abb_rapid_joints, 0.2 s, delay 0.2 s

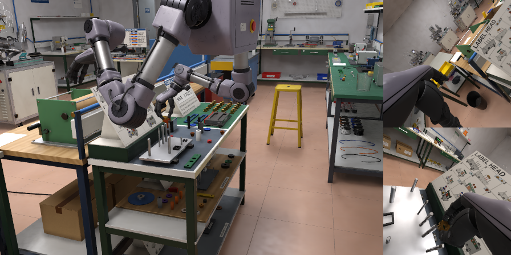R joints -7 10 115 37 -79 -43, 408 -226 959, 3 2 -100, 66 75 4, 20, tips 15 27 124, 22 63 125, 5 63 125, -12 43 56, -28 41 51. L joints 14 27 138 -160 104 -172, 438 231 1196, 13 16 -98, -99 11 -12, 96, tips 15 12 123, 26 -105 124, 5 -106 125, -16 -106 122, -40 -102 103. Torso joints 627. Base. Camera -514 1178 1424, 46 -84 -30, -88 -48 -2
T_ROB_R: MoveAbsJ [-6.8,9.8,115.4,36.7,-79.1,-42.5], vmax, fine, tool0;
T_ROB_R: g_MoveTo 20.3;
T_ROB_R: Set_thumb [14.6,27.5,124.3];
T_ROB_R: Set_index [21.9,62.9,124.9];
T_ROB_R: Set_middle [5.0,62.6,125.1];
T_ROB_R: Set_ring [-11.8,43.3,55.5];
T_ROB_R: Set_little [-27.8,40.6,50.8];
T_ROB_L: MoveAbsJ [13.9,26.6,137.7,-160.3,104.2,-171.5], vmax, fine, tool0;
T_ROB_L: g_MoveTo 96.0;
T_ROB_L: Set_thumb [15.0,12.0,123.1];
T_ROB_L: Set_index [25.9,-105.4,124.4];
T_ROB_L: Set_middle [5.0,-106.2,125.3];
T_ROB_L: Set_ring [-16.1,-106.3,121.7];
T_ROB_L: Set_little [-39.7,-102.0,103.2];
Set_torso [626.9];
Set_base [0.0,0.0,0.0];

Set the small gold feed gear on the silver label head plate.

T_ROB_R: MoveAbsJ [-8.2,7.2,114.9,34.4,-77.9,-45.1], vmax, fine, tool0;
T_ROB_R: g_MoveTo 5.2;
T_ROB_R: Set_thumb [16.6,46.4,118.4];
T_ROB_R: Set_index [20.9,53.8,121.9];
T_ROB_R: Set_middle [5.0,53.1,121.3];
T_ROB_R: Set_ring [-11.6,42.7,55.6];
T_ROB_R: Set_little [-27.7,40.7,50.8];
T_ROB_L: MoveAbsJ [13.9,26.5,137.7,-160.4,104.2,-171.6], vmax, fine, tool0;
Set_base [0.1,0.2,0.0];
